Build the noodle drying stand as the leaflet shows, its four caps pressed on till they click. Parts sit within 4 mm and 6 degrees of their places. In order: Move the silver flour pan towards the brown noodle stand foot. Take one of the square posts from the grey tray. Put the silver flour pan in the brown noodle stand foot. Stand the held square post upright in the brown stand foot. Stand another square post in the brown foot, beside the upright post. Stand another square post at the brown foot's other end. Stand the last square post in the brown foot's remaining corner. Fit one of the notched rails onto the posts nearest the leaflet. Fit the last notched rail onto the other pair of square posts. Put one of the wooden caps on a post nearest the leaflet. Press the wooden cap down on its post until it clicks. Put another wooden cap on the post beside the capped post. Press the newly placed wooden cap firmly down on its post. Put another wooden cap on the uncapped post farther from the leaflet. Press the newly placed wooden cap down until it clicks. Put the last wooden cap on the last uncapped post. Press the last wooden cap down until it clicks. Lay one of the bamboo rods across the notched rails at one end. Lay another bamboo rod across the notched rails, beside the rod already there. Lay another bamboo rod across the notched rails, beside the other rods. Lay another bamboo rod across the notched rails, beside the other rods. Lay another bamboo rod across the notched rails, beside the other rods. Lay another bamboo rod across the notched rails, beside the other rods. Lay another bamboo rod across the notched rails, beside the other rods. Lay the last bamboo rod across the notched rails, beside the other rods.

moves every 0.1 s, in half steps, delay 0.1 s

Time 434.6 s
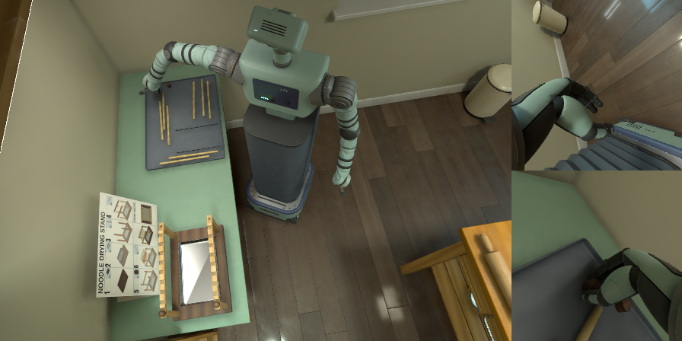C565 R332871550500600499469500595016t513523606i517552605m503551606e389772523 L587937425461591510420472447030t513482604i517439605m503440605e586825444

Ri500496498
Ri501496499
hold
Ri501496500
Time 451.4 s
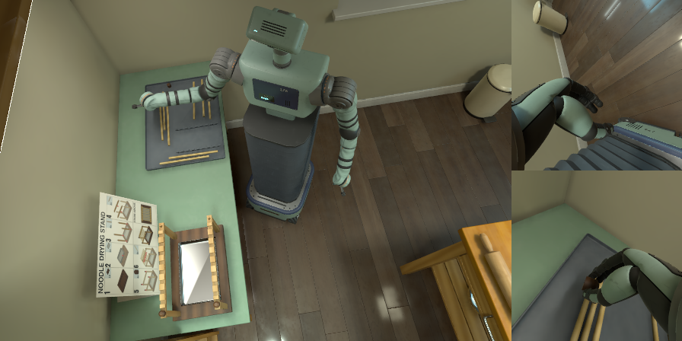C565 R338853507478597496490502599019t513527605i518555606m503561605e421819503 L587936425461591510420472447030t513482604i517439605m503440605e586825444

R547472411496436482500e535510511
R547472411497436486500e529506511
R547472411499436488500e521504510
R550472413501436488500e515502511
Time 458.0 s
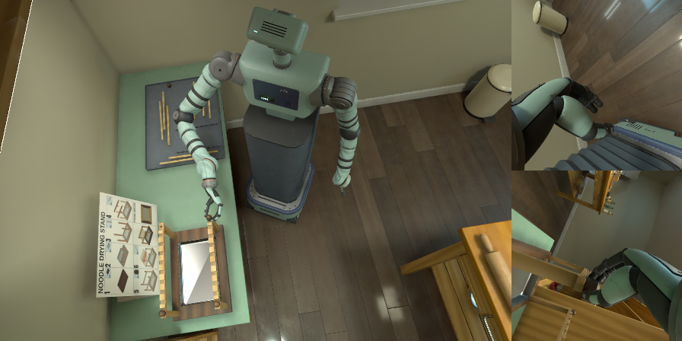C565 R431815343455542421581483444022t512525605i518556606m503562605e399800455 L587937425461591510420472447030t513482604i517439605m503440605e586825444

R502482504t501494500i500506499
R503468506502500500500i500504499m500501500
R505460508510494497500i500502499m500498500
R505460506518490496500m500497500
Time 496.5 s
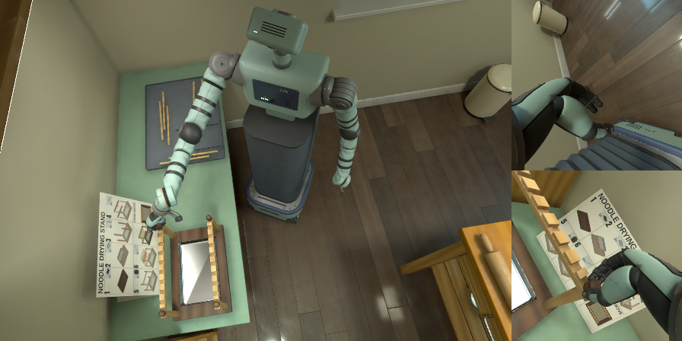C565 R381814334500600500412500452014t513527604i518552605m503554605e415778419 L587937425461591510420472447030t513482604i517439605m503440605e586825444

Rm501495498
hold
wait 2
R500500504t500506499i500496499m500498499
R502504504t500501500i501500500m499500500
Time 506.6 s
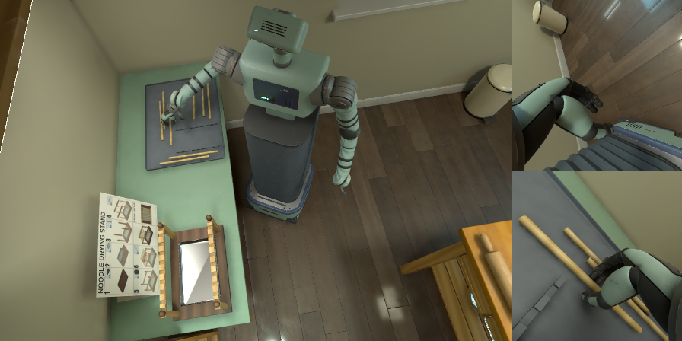C565 R358871492500600499401500485021t513522604i518556605m504556605e438806538 L587936425461591510420472447030t513482604i517439605m503440605e586825444

hold
hold
Rm500501500
hold
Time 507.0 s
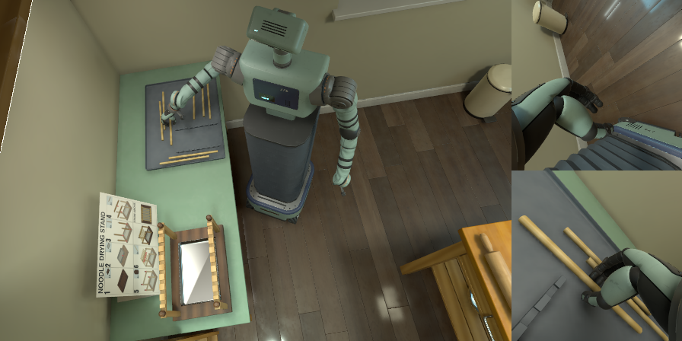C565 R358871492500600499401500485021t513523604i518556605m504556605e438806538 L587937425461591510420472447030t513482604i517439605m503440605e586825444

Rt500504500i500496500m500495500
R500500496m500496500
Rm500495500
Rt500504500i500495500m500495500
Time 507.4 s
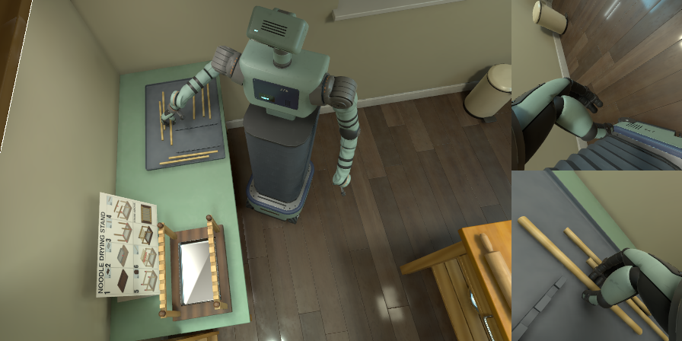C565 R358871492500600499401500485017t512524604i518554605m503553605e438806537 L587937425461591510420472447030t513482604i517439605m503440605e586825444

Rt500504500m500495500
Rt501505500i500496500m500495500
Rt501506500i500495500m500495500
Rt501501500i500495500m500500499
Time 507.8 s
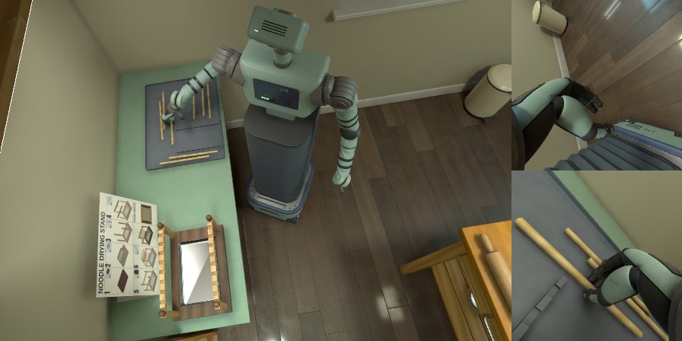C565 R358871492501600499401501485010t512526605i518549605m503548606e438806537 L588937425461591510420472447030t513482604i517439605m503440605e586825444

Ri500495500m500500499
Rt501507498i499498499m500498499
R500502498t501512497i499496498m500496499
Rt502516496i499494497m500495499
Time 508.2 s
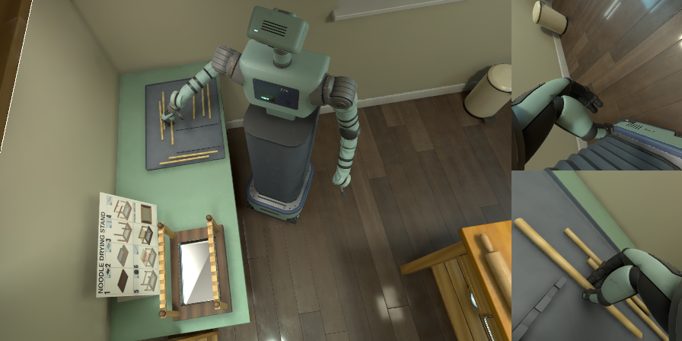C565 R358871492501600499401501485009t512525605i518547606m503547605e438806537 L588937425461591510420472447030t513482604i517439605m503440605e586825444

R500500498
R498496498
R498486498
R498472498t501513496m501495498
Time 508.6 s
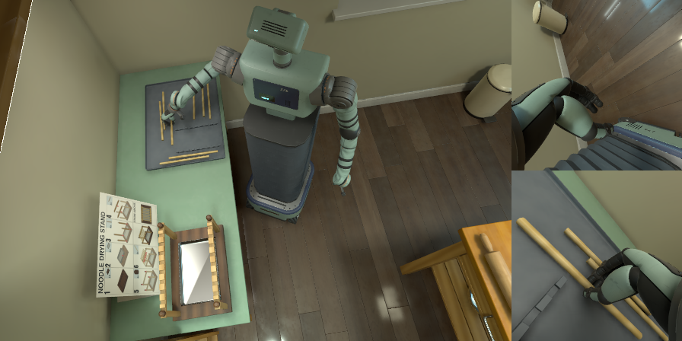C565 R358871492501600499401501485007t512528605i518548606m503547606e438806538 L587937425461591510420472447030t513482604i517439605m503440605e586825444

R500458498e494482517
R502448498
R502456498
R500478498
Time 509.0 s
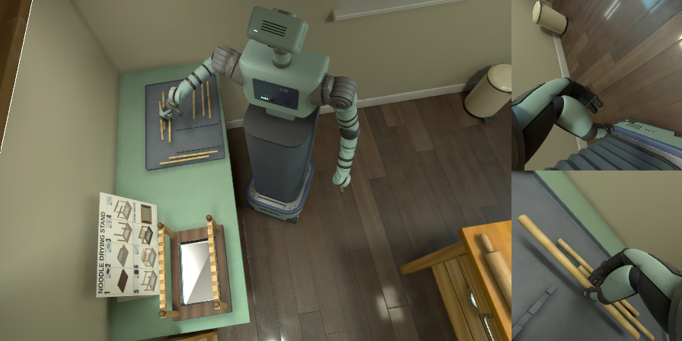C565 R358862492500600499401500485007t512528605i518548606m504548606e437802541 L587936425461591510420472447030t513482604i517439605m503440605e586825444

R500492498
hold
Rt501512496m500494497
R500488498
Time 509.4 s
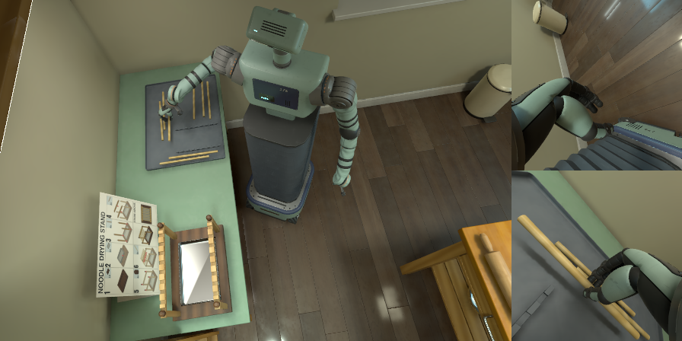C565 R358860492501600499401500485007t512528605i518548606m504548606e437801542 L587936425461591510420472447030t513482604i517439605m503440605e586825444

R500468498
R500456498
R500454498
R500464498
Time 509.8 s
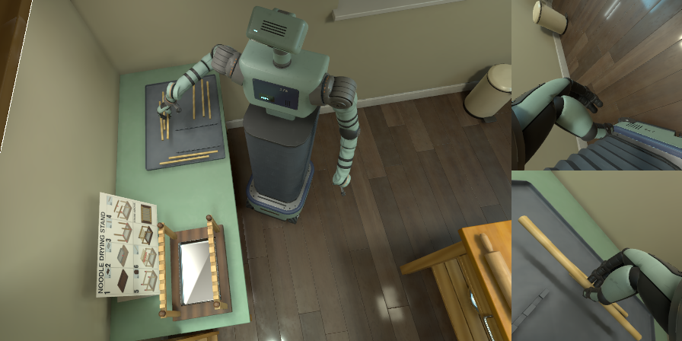C565 R358854492500600499401500485007t513528605i518548606m504547605e437799543 L587936425461591510420472447030t513482604i517439605m503440605e586825444

R502482498
hold
hold
hold
B504501504
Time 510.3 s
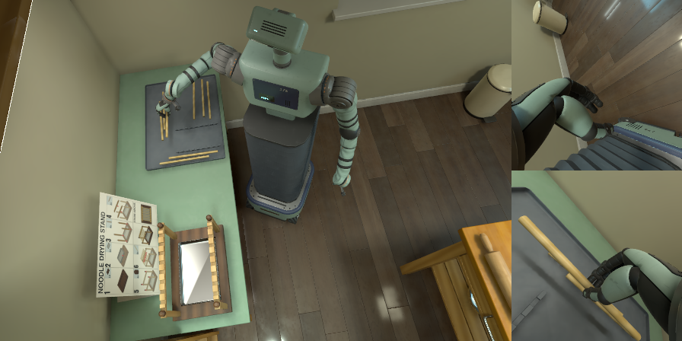C565 R358851492501600499401500485007t513528605i518548606m504547605e436798545 L587936425461591510420472447030t513482604i517439605m503440605e586825444

B514505515
B528510529
B540514540
B548518548
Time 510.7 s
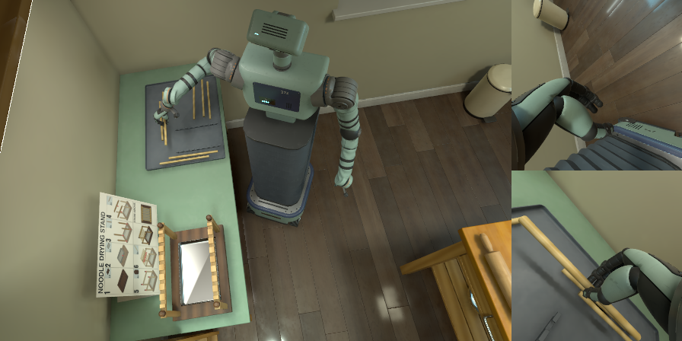C565 R357851475501600499402500479007t513528605i518548606m504547605e432798534 L590936422460592507424471442030t513482604i517439605m503440605e587825441

B550519551
B547517548
B538514539
B526510527
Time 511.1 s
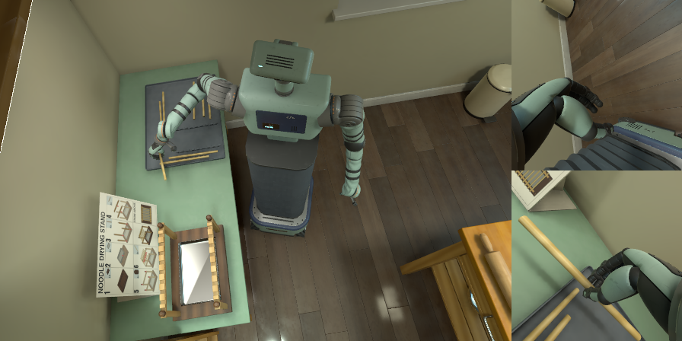C565 R358851426501600500407501465007t513528605i518548606m504547605e423798500 L596937410460591502433472431030t513482604i517439605m503440605e590825430

B512504513
hold
Rt500512496m500494497
hold
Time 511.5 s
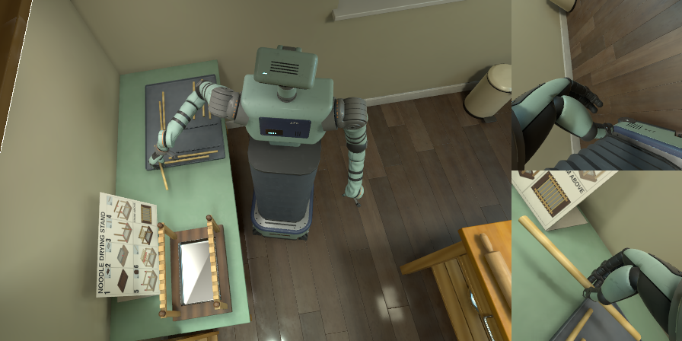C565 R359850418501600499408500461007t513528605i518548606m504547605e422797488 L598937409459591500436472429030t513482604i517439605m503440605e592825428

hold
hold
hold
hold
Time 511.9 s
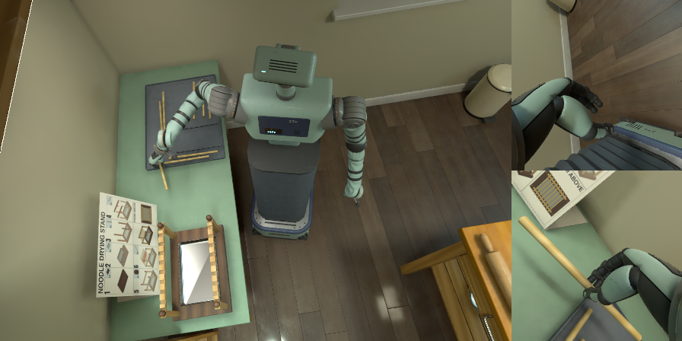C565 R359851418501600500408501461007t512528605i518548605m504547605e421798488 L597936409460591500436472429030t513482604i517439605m503440605e591825427

hold
hold
R508474479500498498500
R516446458498494498500
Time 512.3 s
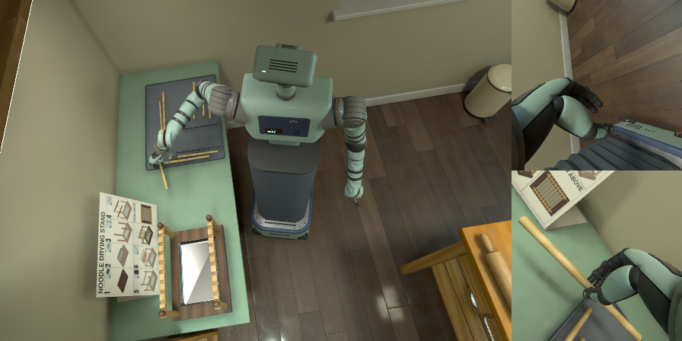C565 R359850418501600499408501461007t512528605i518548605m504547605e422798488 L597936409460591500436472429030t513482604i517439605m503440605e591825427

R520430442498490498500
R525420427496488496500
R530416417495486494500
R531416412495486494500
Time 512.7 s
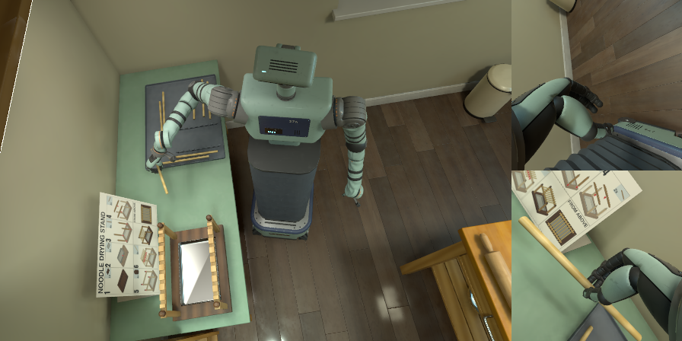C565 R364834404503600497411501454007t512528605i518548605m504547605e414795485 L597936409460591500436472429030t513482604i517439605m503440605e591825427

R533420408495484494500
R534426402495482494500
R536430400495480494500
R538432398493478495500
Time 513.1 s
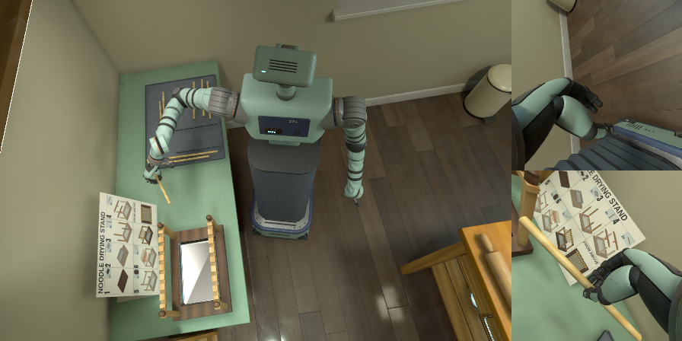C565 R372817383507600494418503443007t512528605i518548605m504547605e398791473 L597936409460591500436472429030t513482604i517439605m503440605e591825427

R538436396494476497500
R538440396494476497500
R540446394492474497500
R541450389492472499500e470478402
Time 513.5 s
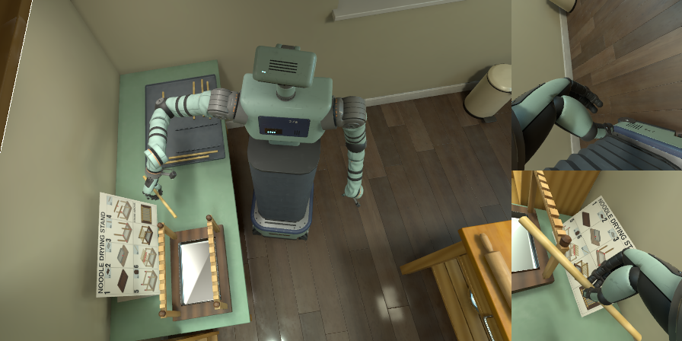C565 R380804360511599492429502429007t512528605i518548605m504547605e384782454 L597936409460591500436472429030t513482604i517439605m503440605e591825427

R543456387490470499500e483490395
R543462387490470501500t499512497m500493497e494498396
R543468385490470503500e505506393
R545474385488468503500e519518392
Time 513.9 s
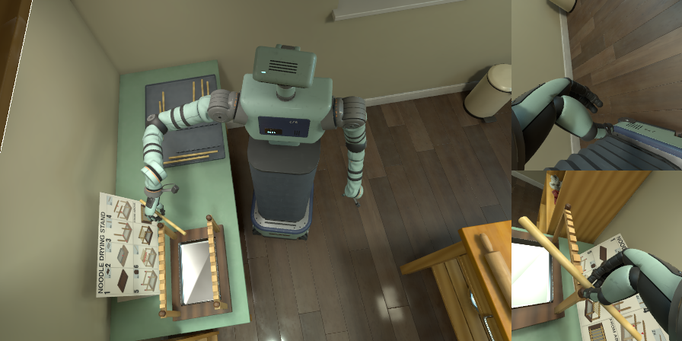C565 R389796335512599490447498415007t512527605i518547605m503547605e380778431 L597936409460592500436472429030t513482604i517439605m503440605e591825427

R547480383488466505500
R547488383489466507500
R547496383487466509500
R549504383487466509500
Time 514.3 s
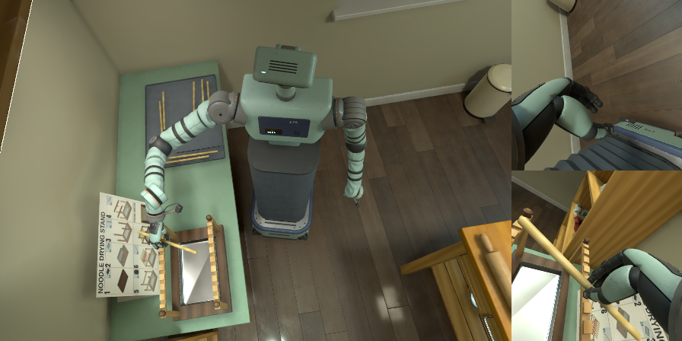C565 R398792309511598486470490405007t512527605i518547605m503547605e385781407 L597936409460591500436472429030t513482604i517439605m503440605e591825427

R549512383487466511500
R549522387485466516500
R546532393485468516500
R542540401487472515500
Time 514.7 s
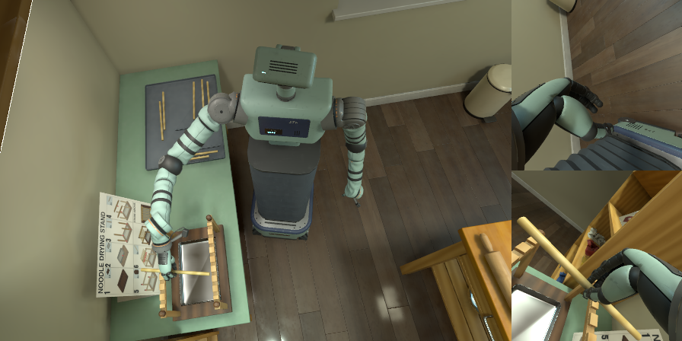C565 R408796283507598481496481402007t512527605i518547605m503546605e397782386 L597937409460591500436472429030t513482604i517439605m503440605e591825427

R538542416487476513500
R531542433489480511500
R518540462493490509500
R507536489
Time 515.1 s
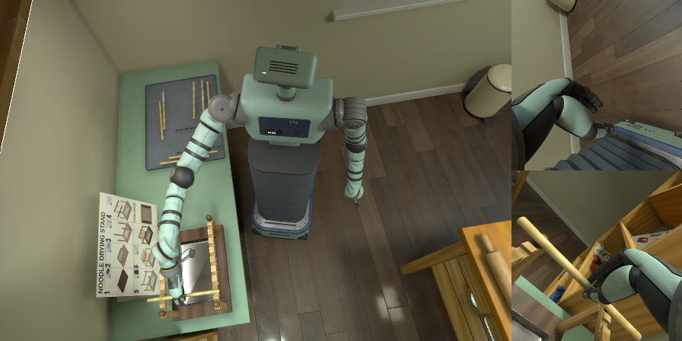C565 R414805266502597476515475404007t512527605i518547605m503546605e410779372 L597937409460591500436472429030t513482604i517439605m503440605e591825427

R502522502
hold
hold
hold
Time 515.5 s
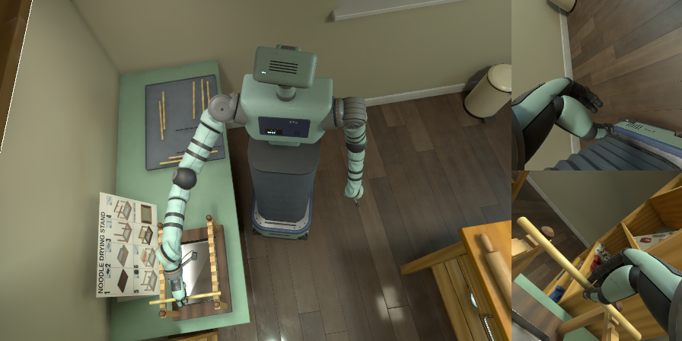C565 R414809265501597474515475404007t512527605i518547605m503546605e413781371 L597936409460591500436472429030t513482604i517439605m503440605e591825427

hold
hold
R501496506
R501496506
hold
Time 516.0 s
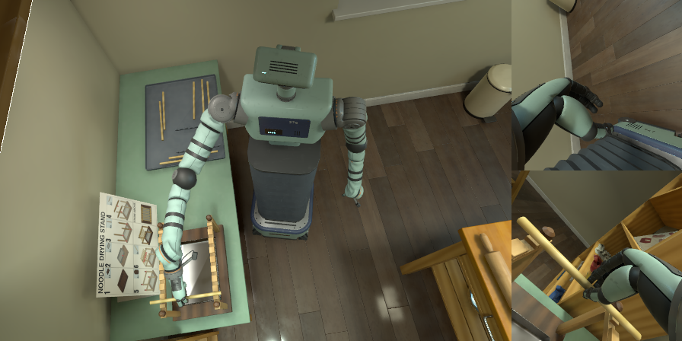C565 R415809266501597474515474404007t512527605i518547605m503546605e412781371 L597937409460591500436472429030t513482604i517439605m503440605e591825427

hold
R508504503500498498500
R512512503500496496500
R508514503500496496500
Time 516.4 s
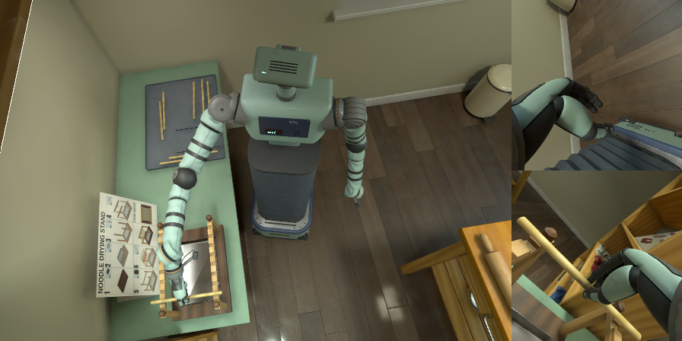C565 R416811266502597474516474405007t512527605i518547605m503546605e412781371 L597937409460591500436472429030t513482604i517439605m503440605e591825427

R504514502
R502510502
R500508502
R500506502
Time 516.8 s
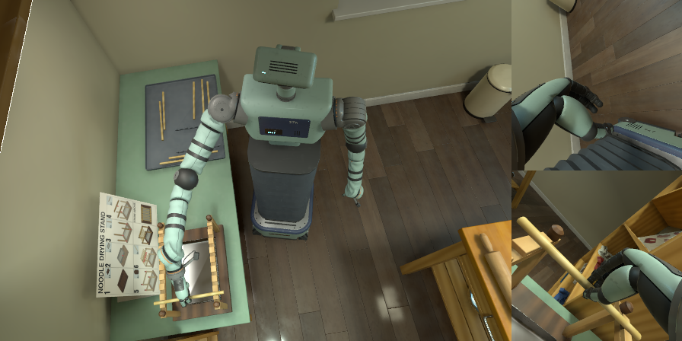C565 R416814266504597474517474405007t512527605i518547605m503546605e413783371 L597936409460591500436472429030t513482604i517439605m503440605e591825427

R500502502
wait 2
Rt500506498i500497499m500497498
R500496504t501500500i500499500m500499500
Rt500499500i500501500m500501500
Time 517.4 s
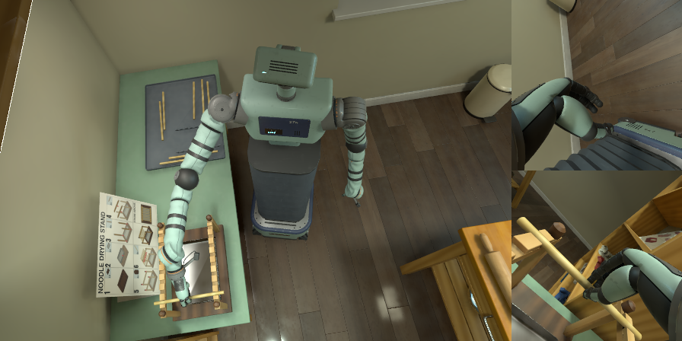C565 R416815266504597474517474405007t512527605i518547605m503547605e414783371 L597937409460591500436472429030t513482604i517439605m503440605e591825427

R500496502t500499500i500502500m500502500
Rt500498500i500503500m500503500
R500494502t500498500i500503500m500503500
R500480504500500502500t500495499i500507500m500508500
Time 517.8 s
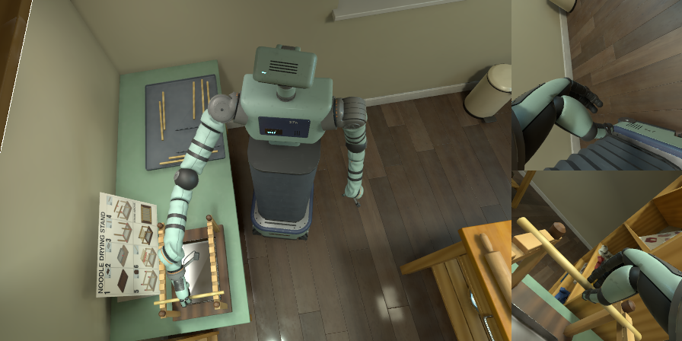C565 R416815266504597474517474405012t512525606i518549605m503549605e414783371 L597937409460591500436472429030t513482604i517439605m503440605e591825427

R499466510500498504500t500497499
R494466523501494510500t501499499
R486474540504488518500
R480492562507480529500
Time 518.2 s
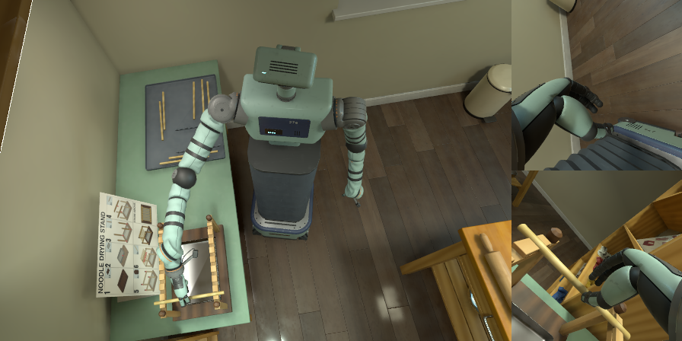C565 R416810268500597475520475405022t512521605i518555605m503556605e411782373 L597937409460591500436472429030t513482604i517439605m503440605e591825427

R474510579508472539500
R469524592512466543500
R470532598515464545500
R472534601517462545500
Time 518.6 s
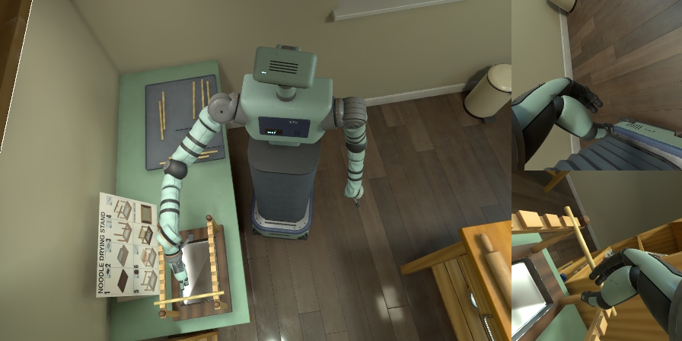C565 R409811284478595478543490410022t513522604i518556605m503557605e400785385 L597936409460591500436472429030t513482604i517439605m503440605e591825427

R472536603521460544500
R474536605522458542500
R475534607522456538500e461488570
R477534607524454536500
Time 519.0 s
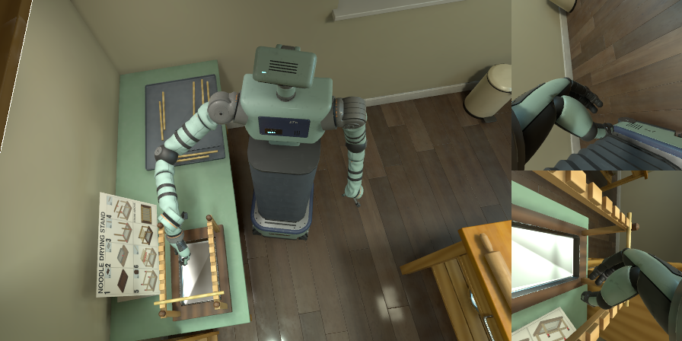C565 R403819307453586479566519428022t513522604i518556605m503557605e389784401 L597937409460591500436472429030t513482604i517439605m503440605e591825427

R477534609527452533500
R479534611529452531500
R481532610529452527500
R481532610529450525500
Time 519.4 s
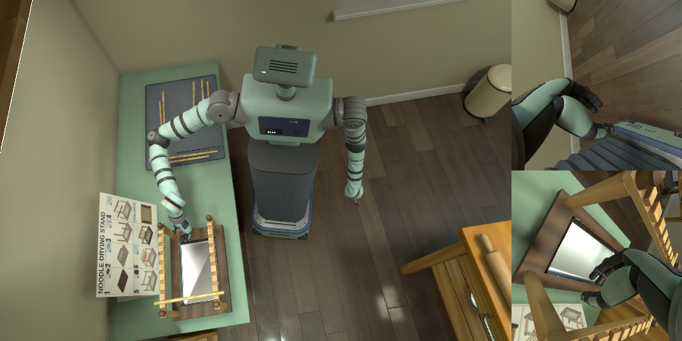C565 R397827330440576474578549461022t513522604i518556605m503557605e381779416 L597936409460591500436472429030t513482604i517439605m503440605e591825427

R483532610530450523500e482460558
R485532612532450519500e485458556
R485532614534448515500e487452556
R487530614533448513500
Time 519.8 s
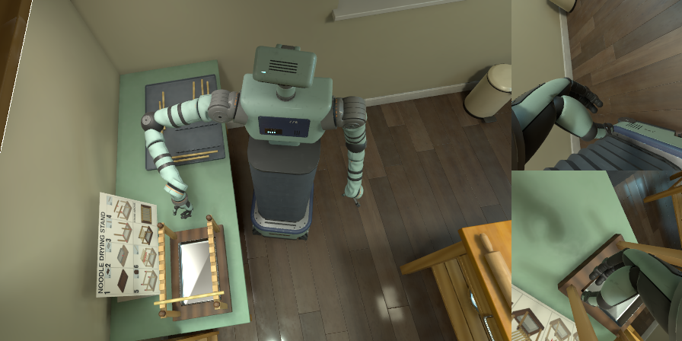C565 R393834355438571466575566503022t513522604i518556605m503557605e377770430 L597936409460591500436472429030t513482604i517439605m503440605e591825427

R489530614535448509500
R489528614537448504500
R491528613536448502500
R493528613536448498500
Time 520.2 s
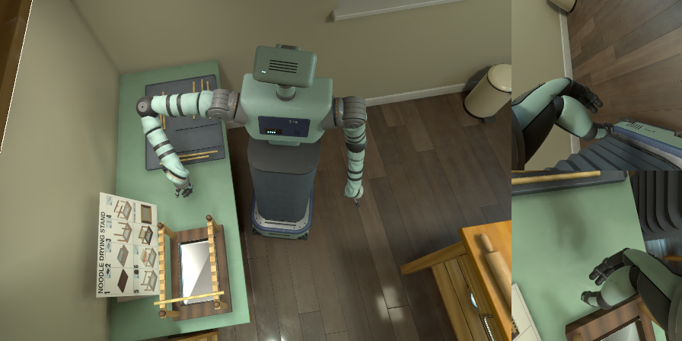C565 R391841380448576461559565548022t513522604i518556605m503557605e376757440 L597936409460591500436472429030t513482604i517439605m503440605e591825427

R495528613536450496500
R497528613537450492500
R497528613539450488500
R499528613539452486500
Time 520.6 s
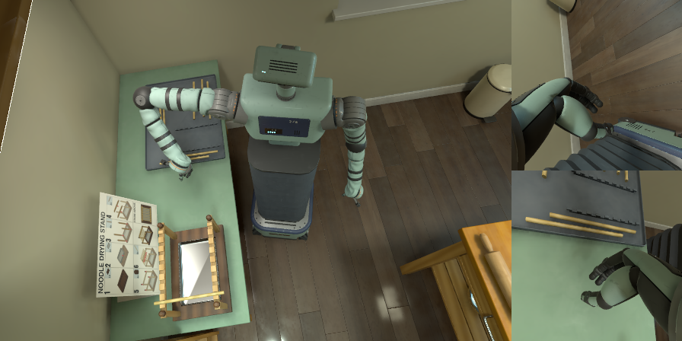C565 R391849405465587466535546582022t513522604i518556605m503557605e376749443 L597936409460591500436472429030t513482604i517439605m503440605e591825427

R501528612538454482500
R503526608536456480500
R504524602536460478500
R507520588532468481500e504528524
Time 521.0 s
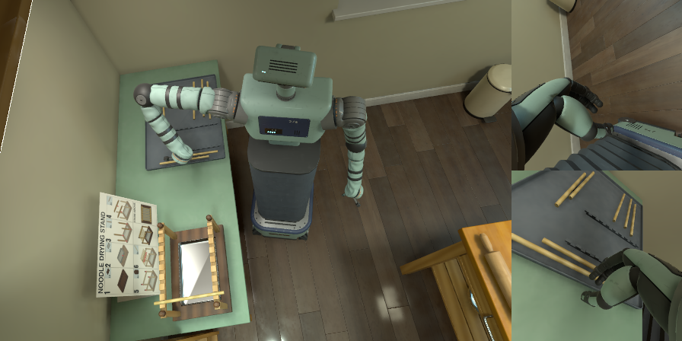C565 R392856430487598483506518598022t513522604i518556605m503557605e376749446 L597936409460591500436472429030t513482604i517439605m503440605e591825427

R505518566525476485500
R502522536513486493500
R501524510
R502514500
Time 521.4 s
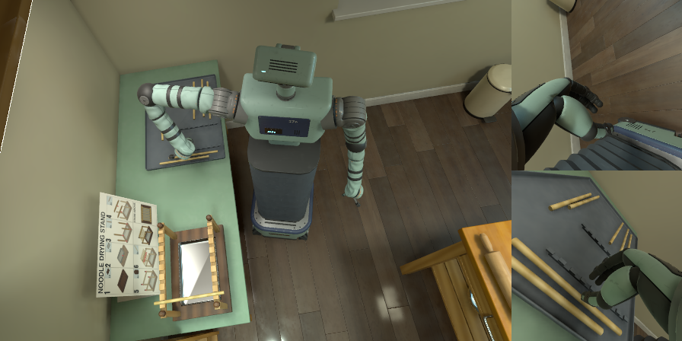C565 R393861445500600500488500599022t513522604i518556605m503557605e377755451 L597936409460591500436472429030t513482604i517439605m503440605e591825427

R502502498500500500500
hold
hold
hold
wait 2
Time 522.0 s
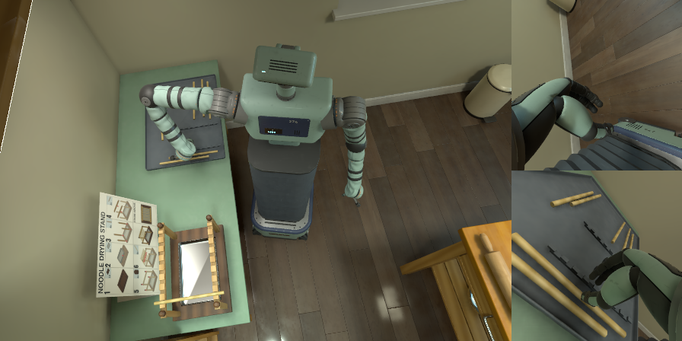C565 R393863445500600500487500599022t513522604i518556605m503557605e378757452 L597936409460591500436472429030t513482604i517439605m503440605e591825427

hold
R500496498
hold
R502498498
hold
R502502498t500502500i500499500m500499500
R502510500t501509498i500494498m501497499
R502518500t500502500i500497500m500498500
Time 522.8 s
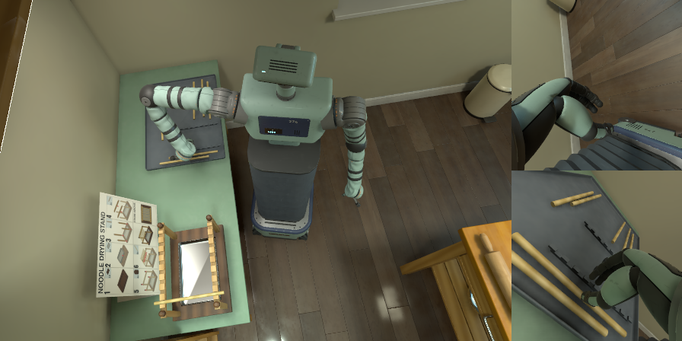C565 R393864445500600500487500599021t513522604i518556605m503556605e378758452 L597936409460591500436472429030t513482604i517439605m503440605e591825427

R504520500t500506498i500496499m500498499
R502514500t501514495i499491497m500495498
Rt500501500i500499500m500499500
R502498498t501506499i500496499m500498500
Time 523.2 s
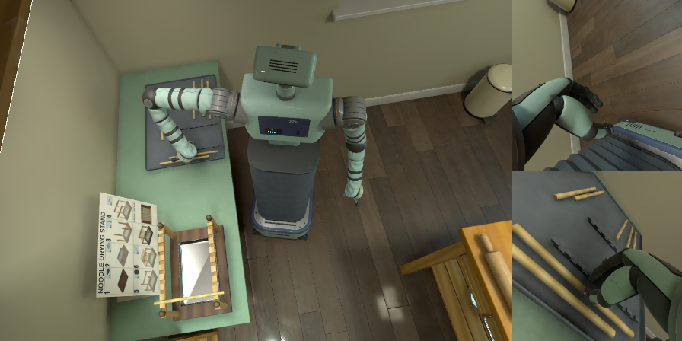C565 R393868445500600500488500599009t513530602i518550604m503553604e378763453 L597936409460591500436472429030t513482604i517439605m503440605e591825427

Rt499491503i501506502m500502501
Rm500501501
Rt499491502
Ri500502501
